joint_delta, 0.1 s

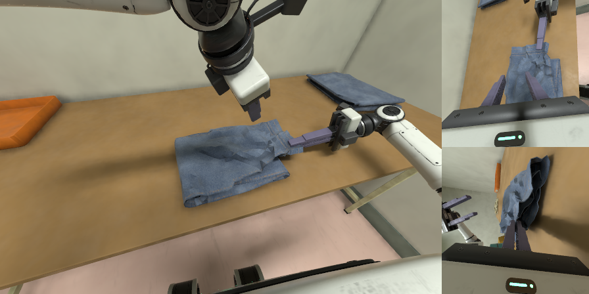R joints 19 61 -8 83 133 -91 9, 436 -296 856, 7 95 -31, -2 -31 -95, 5. L joints 123 8 -95 98 92 -61 18, 459 -137 995, 46 -41 -79, -88 -29 -37, 56. Torso joints 216. Base. Head -10 46. Camera 149 -14 1186, 68 -12 -72, -17 -98 0

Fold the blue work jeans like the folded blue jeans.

R503498498502498501503495 L500503500503499499502500 B500500497
